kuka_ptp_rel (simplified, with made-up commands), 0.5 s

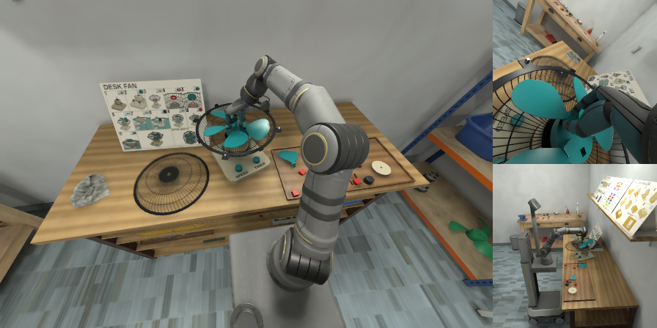R joints 24 25 36 75 21 77 -76, 493 116 202, -5 -2 -100, 14 99 -2, 4, tips 14 28 104, 14 51 105, 6 38 53. Torso joints 492. Base. Head -9 53. Camera 13 148 607, 60 -9 -79, -15 -99 0

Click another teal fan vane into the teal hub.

PTP_REL {A1 0.14, A2 0.08, A3 -0.02, A4 1.38, A5 0.11, A6 -1.25, A7 -0.67}
GRIP(0.0)
SET_thumb({thumb_x 0.0, thumb_y -1.6, thumb_z 0.6})
SET_index({index_x -0.2, index_y 1.9, index_z 1.0})
